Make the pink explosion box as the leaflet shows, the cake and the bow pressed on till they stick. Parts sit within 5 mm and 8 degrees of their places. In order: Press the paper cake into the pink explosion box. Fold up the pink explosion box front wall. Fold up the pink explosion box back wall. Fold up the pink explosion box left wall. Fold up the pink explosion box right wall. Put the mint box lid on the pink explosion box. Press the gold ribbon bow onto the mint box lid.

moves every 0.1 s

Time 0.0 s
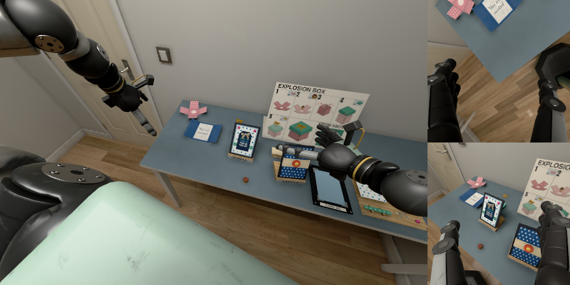C552 R568590322468544584593499536126t500425645i523574647m500574647r477574647e643552206 L440588350510594532548523415126t500576645i523426647m500426647r477426647e376511281 E527551

R500499499 L500499499
R500497499 L500497499
R500492499e500493500 L500492498e500493501
R500485498e500485500 L499485498e500485501
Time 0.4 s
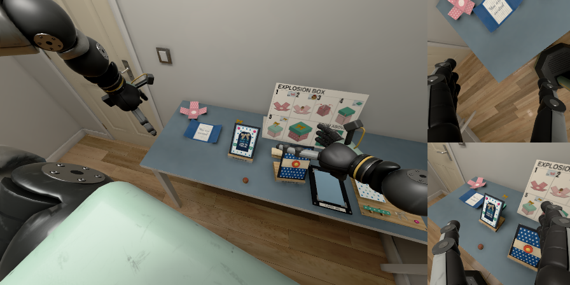C552 R568590322468544584593499536126t500425645i523574647m500574647r477574647e643553206 L440588350510594532548523415126t500576645i523426647m500426647r477426647e376512281 E527551

R500478498e500480500 L499479498e500479501
R499474498e500477501 L500474498e501477500
R499475499e500477501 L500474499e501478500
R500479499e500480501 L500479499e501480501
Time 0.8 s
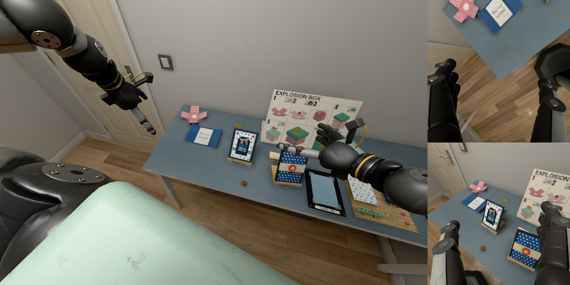C552 R567589322468544584593499536126t500425645i523574647m500574647r477574647e643552206 L440587350510594532548523415126t500576645i523426647m500426647r477426647e376511280 E527551

R501480499e500482501 L500480499e500481501
R500479499e500481500 L500479499e500480501
R500480499e500480501 L500480499e500480502
R499480499e500480501 L499480499e500480502
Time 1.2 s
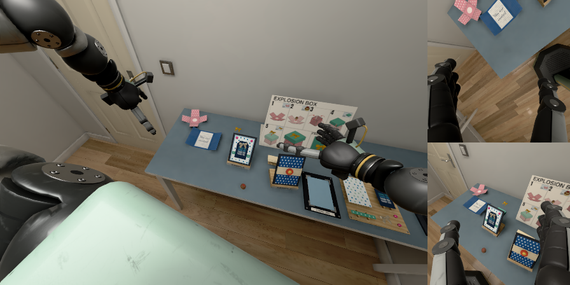C552 R568589323468544584593499536126t500425645i523574647m500574647r477574647e643552206 L440587350510594532548523415126t500576645i523426647m500426647r477426647e376511280 E527551

R500480498e500480500 L499480498e500480501
R500479498e500480500 L500479498e500479501
R500480499e500480501 L500480498e500480502
R500484499e500482501 L500484499e500482503
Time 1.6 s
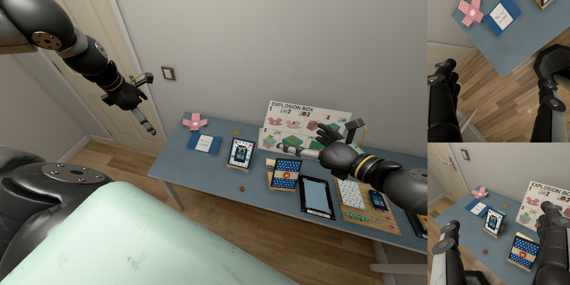C552 R568589323468544584593499536126t500425645i523574647m500574647r477574647e643553206 L440587350510594532548523416126t500576645i523426647m500426647r477426647e376511280 E527551

R500491499e500488500 L500491499e500488503
hold
hold
hold
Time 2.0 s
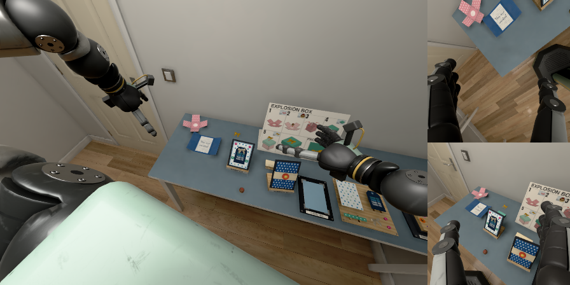C552 R568590322468544584593499536126t500425645i523574647m500574647r477574647e643552206 L440588350510594531548523415126t500576645i523426647m500426647r477426647e376511281 E527551

hold
hold
E491500
E468499
E437497
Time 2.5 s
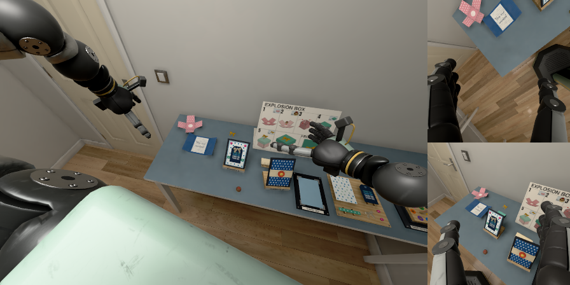C552 R561590327462544581590499543126t500425645i523574647m500574647r477574647e644552216 L431588345508594532554523419126t500576645i523426647m500426647r477426647e373511271 E523551

E414496
E409496
E426497
hold
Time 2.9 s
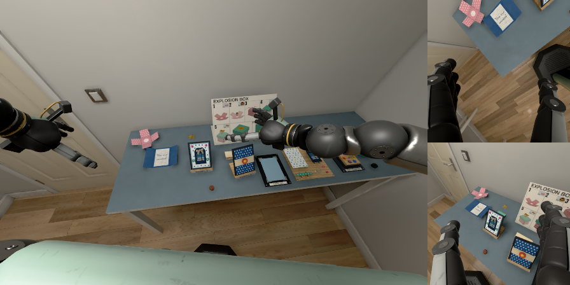C551 R523591342436544562569499572126t500425645i523574647m500574647r477574647e640552267 L395589313496594533579523443126t500576645i523426647m500426647r477426647e366511224 E503550

hold
hold
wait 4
Li500499500r500499500
Li500493497r500493497
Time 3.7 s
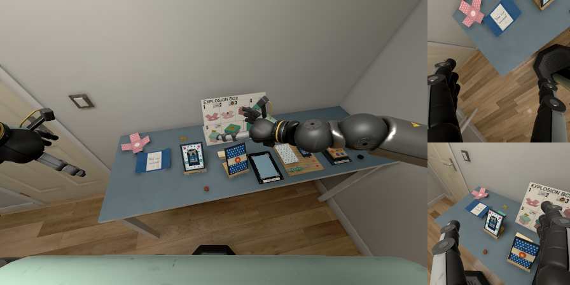C551 R518591343433544560566499575126t500425645i523574647m500574647r477574647e638552273 L392589309495594533581523447126t500576645i523425646m500426647r477425646e367511218 E500550

Li500486493r500486493
Li500482490r500482490
Li500480487r500480487
Li500485489r500485489
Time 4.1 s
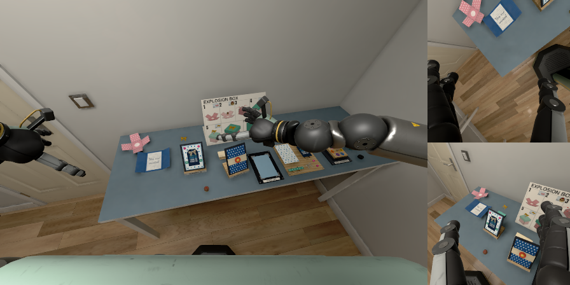C551 R518591343433544560566499575126t500425645i523574647m500574647r477574647e638552273 L392589309495594533581523447126t500576645i523404635m500426647r477404635e367511218 E500550

Li500490492r500490492
hold
hold
R500499498493505507500 L500499499501489496500t500497500m500503500
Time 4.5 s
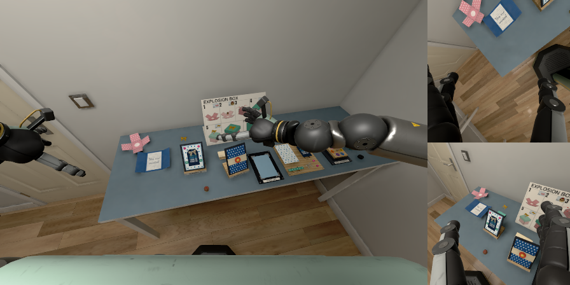C551 R518591343433544560567501574126t500425645i523574647m500574647r477574647e638552273 L392589309495594533583523449126t500575645i523397629m500426647r477397629e367511218 E500550

R500499498484511515500 L500499499502476492500t500494500m500506500
R501499499475517523500 L500499498502464488500t500491500m500509500
R501499499468521530500 L501499498502455484500t500490500m500510500
R501499499465523533500 L501500499503450483500t500490500m500510500
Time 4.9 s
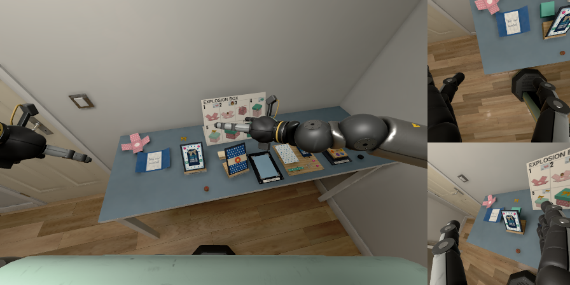C551 R518591342433544560573554542126t500425645i523574647m500574647r477574647e638553273 L392589309495594533600504505109t500565645i523397629m500438647r477397629e366512218 E500550

R500499499464523533500 L501500499503449483500t500492500m500510500
R500499499464523533500 L500499498503449483500t500494500m500511500
R500500499465523532500e501498502 L500499498503449483500t500494500m500511500
R501500498465523532500 L501499499503450483500t500494499m500511500
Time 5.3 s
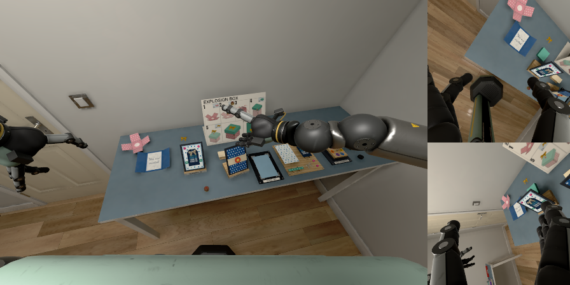C551 R518591343433544560540589479126t500425645i523574647m500574647r477574647e638553273 L392589309494594533566479572089t500557646i523397629m500451647r477397629e365514219 E500550

R501499498464524533500 L501499499503449482500t500493499m500511500
R501499499464524533500 L500499499503449482500t500492499m500511500e505490498
R500499499465523533500 L500499498503450483500t500491500m500512500e507486497
R501499499465523533500 L501499498503450483500t500491500m500512500
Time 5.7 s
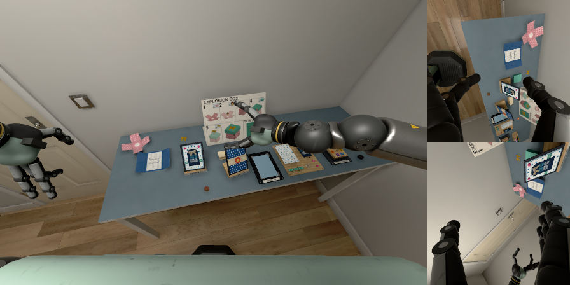C551 R518591342433544560481568429126t500425645i523574647m500574647r477574647e638554273 L392589309495594533490467594067t500549645i523397629m500464647r477397629e366512218 E500550

R501499499464523533500 L501499499503449483500t500491500m500505500
R500499499464523532500 L500499499503449483500t500491500m500505500
R500500499464524533500 L500500499503449482500t500491500
R500500498465523533500 L500500498503450482500t500490500
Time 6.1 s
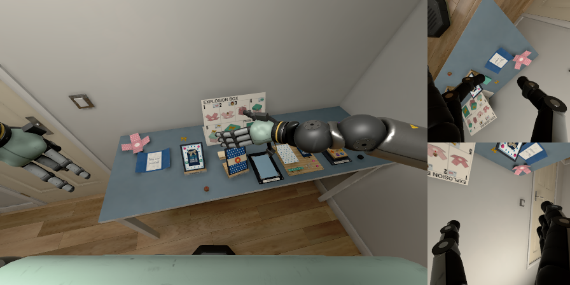C551 R518591343433544560434503425126t500425645i523574647m500574647r477574647e638555273 L392589309495594533420476556051t500539645i523397629m500470647r477397629e365514219 E500550

R500499498465523532500e500497502 L500499498503450483500t500499500m500502500
R501499498464523532500 L501499498503449483500t500494499i500503502m500511497r500503502e499501503
R501499499464523533500 L501499499503448482500t500498500i500501500m500500499r500501500e502495502
R501499499464524533500 L500499499503449482500t500495500i500499499m500498500r500499499e507487499
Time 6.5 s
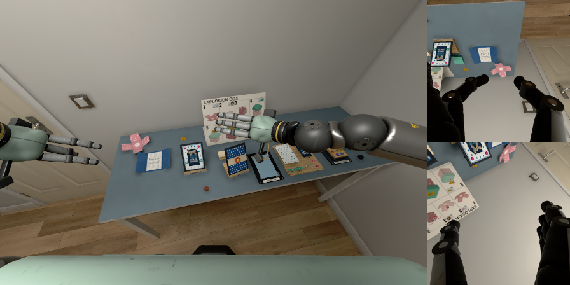C550 R518591343433544560429437468126t500425645i523574647m500574647r477574647e638554273 L392589309495594533402501482042t500534645i523399630m500475646r477399630e365514219 E500550

R501500499465523533500 L500500498503452483500t500496500
R501499499465523533500 L501499498502460486500
R501499499464524533500 L501499499502470490500
R500499498464523532500 L501501501502480492500
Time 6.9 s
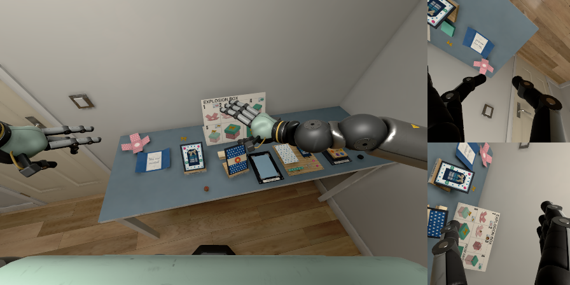C550 R518591343433544560469410532126t500425645i523574647m500574647r477574647e638555273 L392589309495594533428519434041t500531645i523397628m500472646r477397628e366513218 E500550

R499499498466522531500 L503504502502487493500
R500499499472519526500 L507510506503489492500
R501499499479514519500 L512517510504488490500
R503501499485508511500 L515523513504487488500
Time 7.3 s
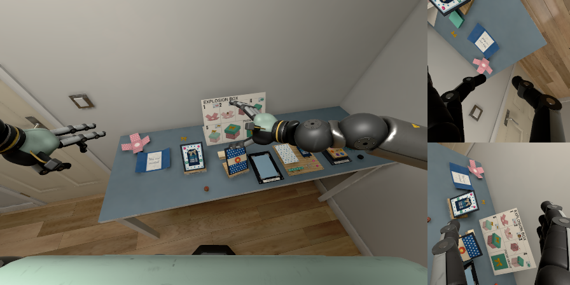C550 R519591343433545559511427568126t500425645i523574647m500574647r477574647e638556273 L396595313501593537445532423041t500531645i523397629m500472646r477397629e363518220 E500550

R506502499489505506500 L518527515504486488500
R514505498488504504500 L521530516504486488500
R523509497485504503500 L524531515503487488500
R531512497484505503500 L527531514503487487500
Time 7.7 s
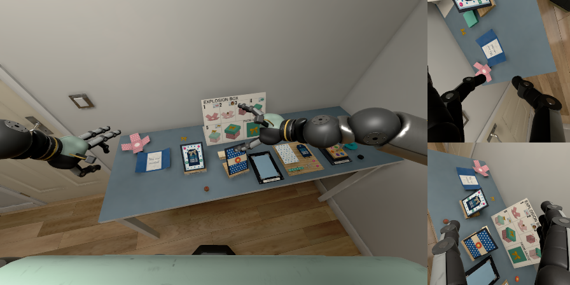C551 R526594342434553554520443580126t500425645i523574647m500574647r477574647e640554269 L406608321511590543469544416041t500531645i523397629m500472646r477397629e358530228 E500550

R536515496484506503500 L529533514503487487500
R540517496484506503500 L530534512502487488500
R543518497485506503500 L532535511501486488500
R544518496485507504500 L533535511501486488500
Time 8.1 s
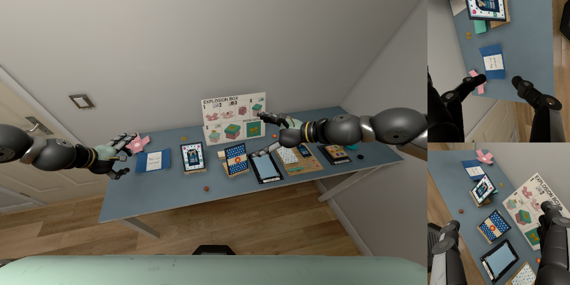C551 R544602341437562546531465589126t500425645i523574647m500574647r477574647e644554257 L419623327519586548497549413041t500531645i523397629m500472646r477397629e355547239 E500550

R544518496485508504500 L534536509500486488500
R543518497485508504500 L536537507500486488500
R540517497486508504500 L538537506500487488500
R533515497487507503500 L540537505499486488500
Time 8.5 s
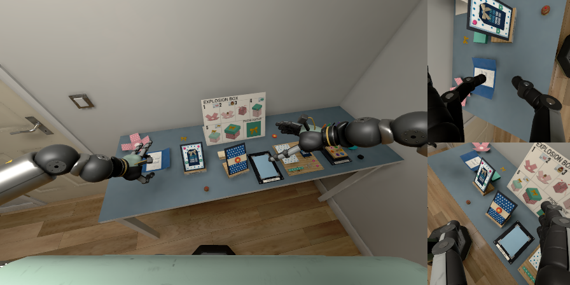C551 R562610340438568540543488589126t500425645i523574647m500574647r477574647e646553247 L436640332524582552524546415041t500531645i523397629m500472646r477397629e358571248 E500550

R525512497489506502500 L540535503498486488500
R515508498491505502500 L540535500498486489500
R508504499494504501500 L541535498497486489500
R503501499497503501500 L542535496497486489500
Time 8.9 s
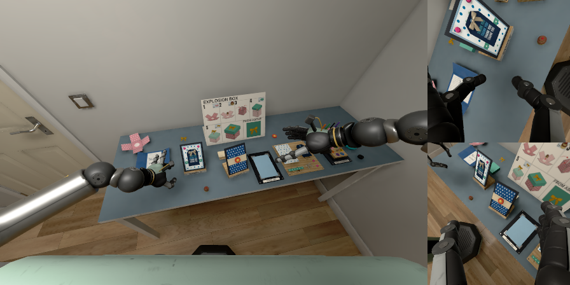C551 R568614339439570536550499587126t500425645i523574647m500574647r477574647e646553246 L454656333527580554550536421041t500531645i523397629m500472646r477397629e367594251 E500550

R500500499499501500500 L542534495497486489500
L542533493496485489500
L543532491496485490500
L541530490496486490500
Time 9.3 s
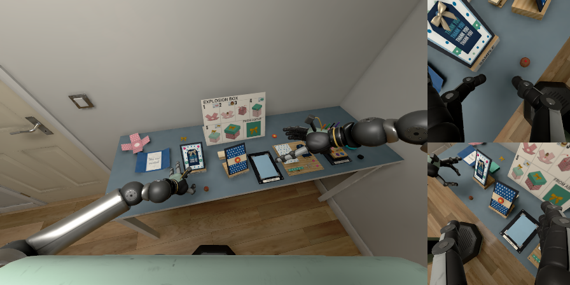C551 R568614339439571535550500587126t500425645i523574647m500574647r477574647e646553246 L472670331528579555571521433041t500531645i523397629m500472646r477397629e381613249 E500550

L538529489496486490500
L532525489496486491500e527522494
L525520490497488492500
L515514494498491494500
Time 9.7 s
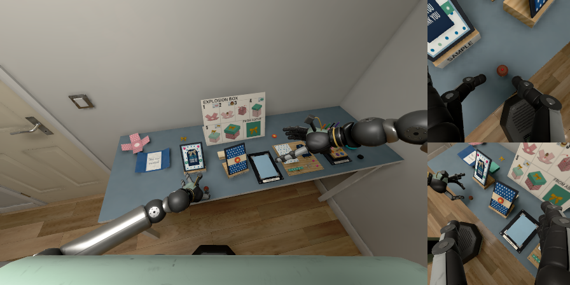C551 R568614339439571535550500587126t500425645i523574647m500574647r477574647e646553246 L485681327528579555585507447041t500531645i523397629m500472646r477397629e393624246 E500550

L507510496499494495500
L502504497500497497500
hold
hold
hold
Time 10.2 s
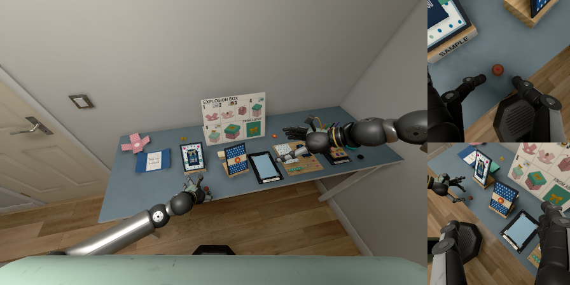C551 R568614339439571535550500587126t500425645i523574647m500574647r477574647e646553246 L487683327528578556587504451041t500531645i523397629m500472646r477397629e396625244 E500550

L499499500
hold
R498498498
hold
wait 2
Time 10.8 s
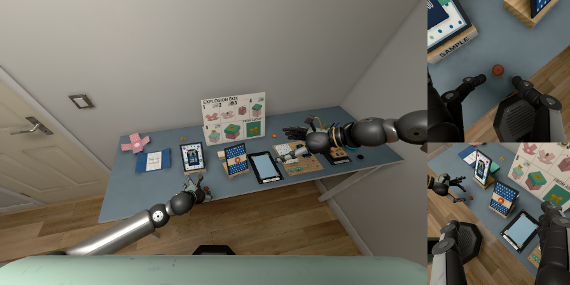C551 R568614339439571535550500587126t500425645i523574647m500574647r477574647e646553246 L487683327528578556587504451041t500531645i523397629m500472646r477397629e396625244 E500550

L502507507
L505514515
L505517514
L503519507
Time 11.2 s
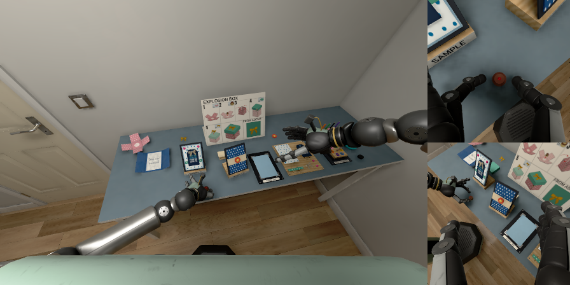C551 R568614339439571535550500587126t500425645i523574647m500574647r477574647e646553246 L489689332528578556587504451041t500531645i523397629m500472646r477397629e400627246 E500550

L501519502
L500516499
L498509498
L497507498
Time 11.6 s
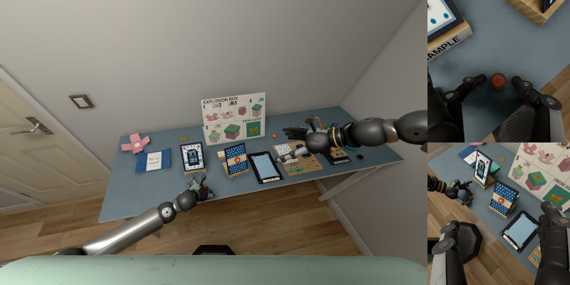C550 R568614339439571536550500587126t500425645i523574647m500574647r477574647e646553247 L489693333529577557587503451040t500530644i523397629m500472646r477397629e402629247 E500550

R499500500 L497507498499500501500t500501501
hold
Lt500502501
L497506498t500500501m500501500
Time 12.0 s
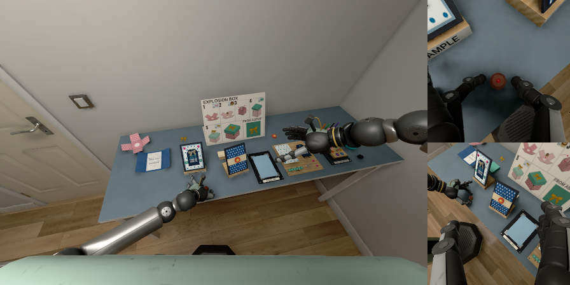C550 R568614339439571535550500587126t500425645i523574647m500574647r477574647e646553247 L489693333530577556587502451040t500529644i523397629m500472646r477397629e402629247 E500550

L496503498t500497501m500504500e498499504
L495499498
L495499498t500496500m500504500
L495500498t500495500m500504500
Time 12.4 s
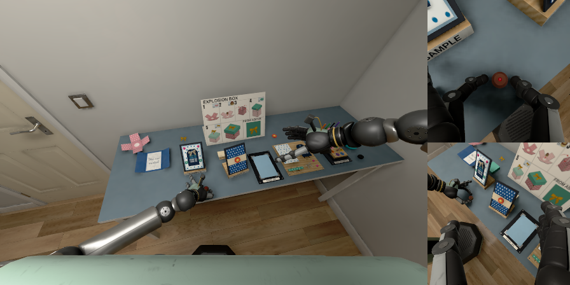C551 R568614339439571535550500587126t500425645i523574647m500574647r477574647e646553246 L488693332529578556587502451034t500528645i523397629m500476646r477397629e401628247 E500550

L497502498t500495500m500504500
Lt500495500m500504500
Lt500495500m500504500
Lt500494500m500504501
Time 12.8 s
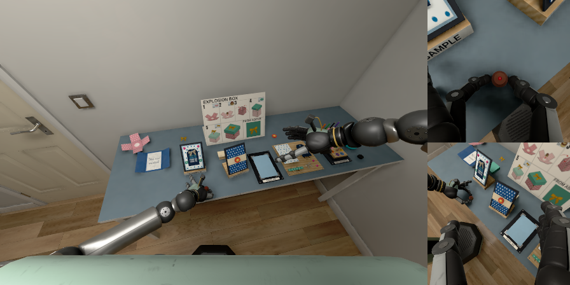C550 R568614339439571536550500587126t500425645i523574647m500574647r477574647e646553246 L489693333529578556587503451026t500525645i523397629m500480646r477397629e400628247 E500550

Lm500504501
Lt500494500m500502500
Lt500496499i500501501m500505498r500501501
Lt500493497i500505504m500510496r500505504
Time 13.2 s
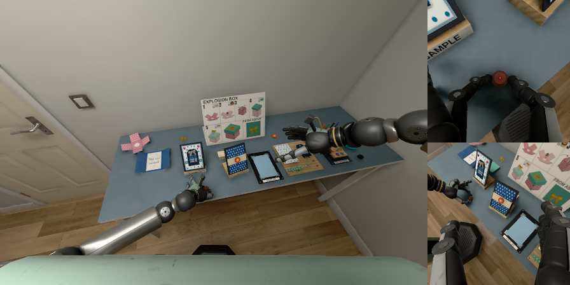C550 R568614339439571535550500587126t500425645i523574647m500574647r477574647e646553247 L489693332530578556587502451023t500524646i523397629m500482647r477397629e400628247 E500550

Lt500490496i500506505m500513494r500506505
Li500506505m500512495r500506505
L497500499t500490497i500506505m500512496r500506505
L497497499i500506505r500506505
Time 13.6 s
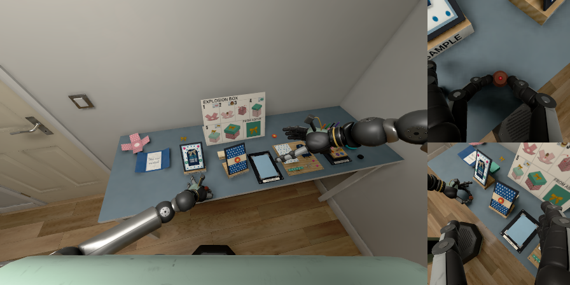C550 R568614339439571535550500587126t500425645i523574647m500574647r477574647e646553246 L488693332529578556587503451021t500523645i523405635m500483646r477405635e400628247 E500550

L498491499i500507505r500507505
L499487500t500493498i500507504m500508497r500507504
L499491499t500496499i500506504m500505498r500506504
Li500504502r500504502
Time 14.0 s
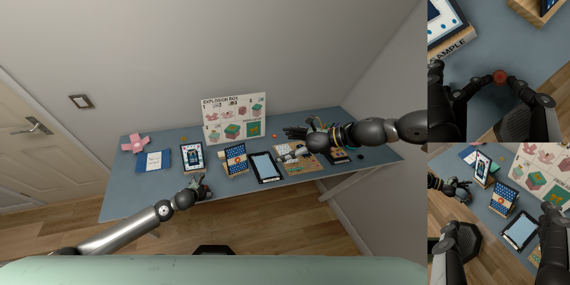C551 R568614339439571535550500587126t500425645i523574647m500574647r477574647e646553246 L488689332529578556587503451022t500522645i523412640m500482646r477412640e400628247 E500550

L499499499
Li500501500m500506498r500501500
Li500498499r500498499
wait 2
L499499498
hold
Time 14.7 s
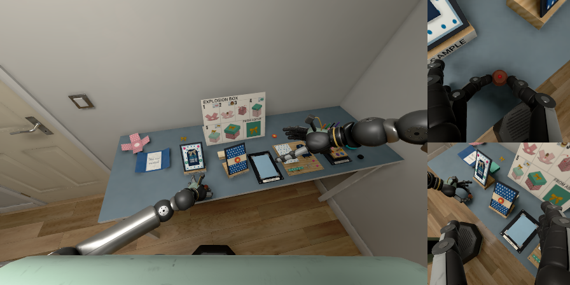C551 R568614339439571535550500587126t500425645i523574647m500574647r477574647e646553246 L488689332529578556587503451022t500522645i523412640m500482646r477412640e400627247 E500550

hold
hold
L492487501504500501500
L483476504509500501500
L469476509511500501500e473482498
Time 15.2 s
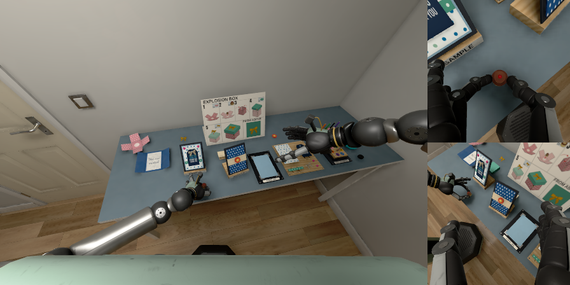C551 R568614339439571535550500587126t500425645i523574647m500574647r477574647e645553246 L485684333528575561587507451022t500522645i523412640m500482646r477412640e396625246 E500550

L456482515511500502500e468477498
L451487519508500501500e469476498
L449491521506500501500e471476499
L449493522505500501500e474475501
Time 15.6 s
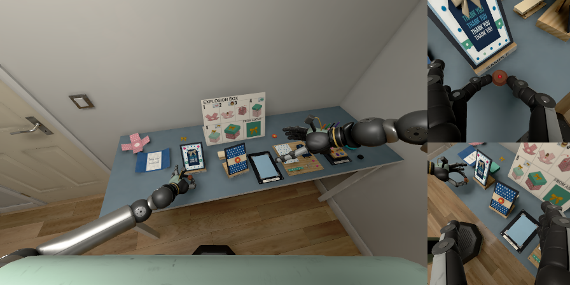C550 R568614339439571535550500587126t500425645i523574647m500574647r477574647e646553246 L465677341526567570587516452022t500522645i523412640m500482646r477412640e382615245 E500550

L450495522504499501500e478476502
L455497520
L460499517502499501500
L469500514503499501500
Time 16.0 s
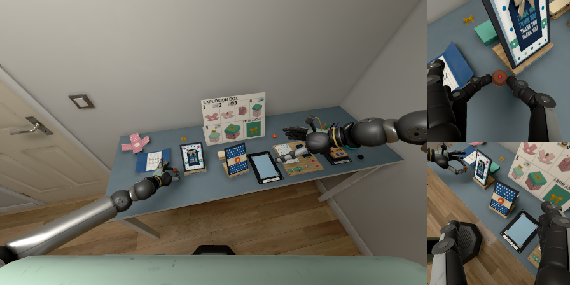C551 R568614339439571535550500587126t500425645i523574647m500574647r477574647e646553246 L445676350524564573587519454022t500522645i523412640m500482646r477412640e374606245 E500550

L479502509503499501500
L488501504
L497500500
hold
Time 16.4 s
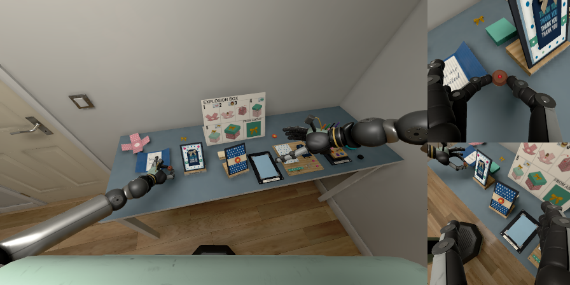C551 R568614339439571535550500587126t500425645i523574647m500574647r477574647e646553246 L439677353523563574587521455022t500522645i523412640m500482646r477412640e373605245 E500550

hold
hold
hold
B500503500
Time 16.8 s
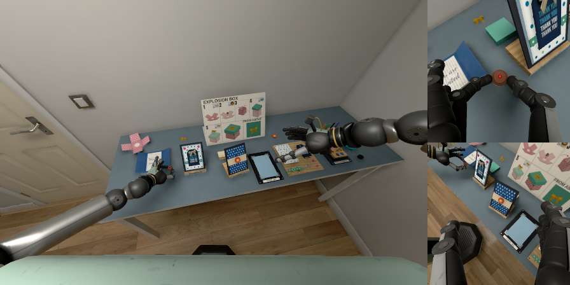C551 R568614339439571535550500587126t500425645i523574647m500574647r477574647e646553246 L439677353523563574587521455022t500522645i523412640m500482646r477412640e373605245 E500550

B502513498
B504526496
B506538494
B507549494
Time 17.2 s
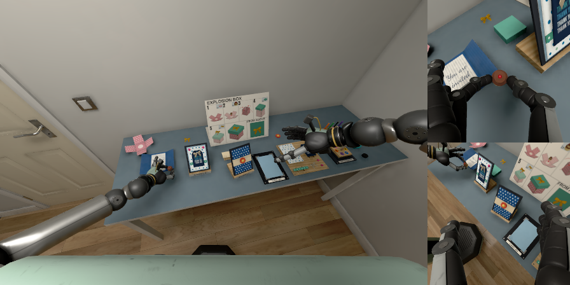C550 R566614339439570535550500587126t500425645i523574647m500574647r477574647e646553247 L438676353523563575587521455022t500522645i523412640m500482646r477412640e373605244 E500550

B509556493
B509560492
B509559492
B509556492
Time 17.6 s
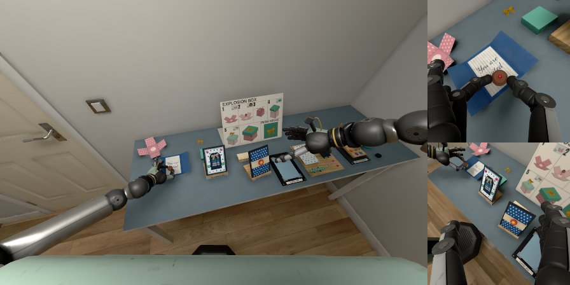C551 R568614339439571535550500587126t500425645i523574647m500574647r477574647e650553246 L440677353523563574587521455022t500522645i523412640m500482646r477412640e377605244 E500550

B508548493
B506539494
B504528496
B502515498
